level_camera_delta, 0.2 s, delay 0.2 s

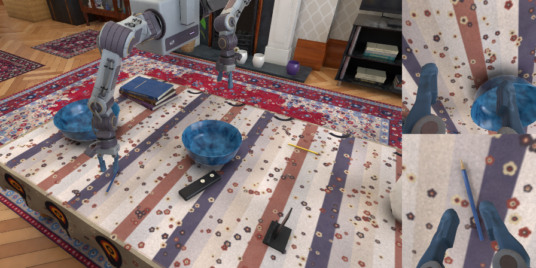R -326 678 682, -3 96 -29, -100 0 9, 26. L 110 529 1073, -1 100 -3, 50 -2 -86, 72. Base. Camera 746, 0 61 80, 100 -1 0

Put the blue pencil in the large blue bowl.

R499507496502499500493 L500501500
